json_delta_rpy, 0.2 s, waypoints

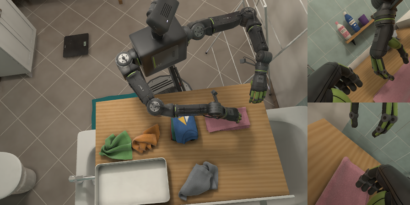R 525 185 914, 0 0 -100, 34 94 0, 56, tips 15 11 124, 21 82 125, 4 82 125, -13 83 122, -28 85 109. L 499 329 985, 34 -27 -90, -72 54 -44, 45, tips 15 -17 124, 21 -77 125, 4 -77 125, -12 -77 122, -27 -79 110. Base. Camera 805 -252 2248, -38 6 -92, 41 90 -11

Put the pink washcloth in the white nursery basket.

{"right": {"position": {"x": 0.0, "y": 0.0, "z": -20.0}, "rotation": {"roll": 0.0, "pitch": 0.0, "yaw": -0.2}, "grip": 0.59, "index": {"index_x": 0.0, "index_y": 0.1, "index_z": 0.8}, "middle": {"middle_x": -0.6, "middle_y": 0.7, "middle_z": -0.1}, "ring": {"ring_x": 0.2, "ring_y": -0.4, "ring_z": 0.3}, "little": {"little_x": 0.1, "little_y": 0.2, "little_z": 0.0}}, "left": {"rotation": {"roll": 0.0, "pitch": 0.0, "yaw": 0.3}, "thumb": {"thumb_x": -0.1, "thumb_y": -0.1, "thumb_z": 0.0}, "index": {"index_x": 0.0, "index_y": -0.6, "index_z": 0.2}, "middle": {"middle_x": 0.6, "middle_y": 0.6, "middle_z": -0.4}, "ring": {"ring_x": -0.4, "ring_y": -0.6, "ring_z": -0.6}, "little": {"little_x": 0.1, "little_y": 0.0, "little_z": 0.0}}, "base": {"forward": 0.1, "left": 0.2, "turn_left": 0.0}}
